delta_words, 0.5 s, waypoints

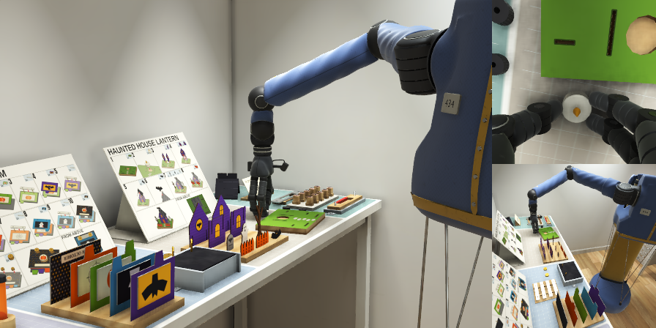R 53 539 2342, 1 100 0, -35 1 -94, 29, tips 0 -25 176, 15 27 178, -15 26 178. Base. Camera 551, 0 17 99, 100 0 0

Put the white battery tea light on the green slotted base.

R up 14 near 1 tipaway 0 close 15t500507498i500494498m500495499 B500500500
